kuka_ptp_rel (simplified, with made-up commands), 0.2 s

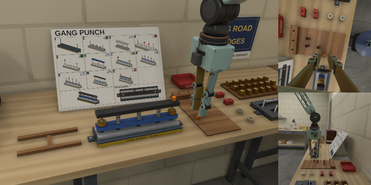R joints -10 44 103 0 33 -80, 795 140 59, 0 0 -100, -100 -1 0, 32. Torso joints 162. Camera 142 645 533, 81 -33 -48, -35 -94 6

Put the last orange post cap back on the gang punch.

PTP_REL {A1 0.06, A2 0.91, A3 -0.03, A4 0.00, A5 -0.86, A6 -0.06}
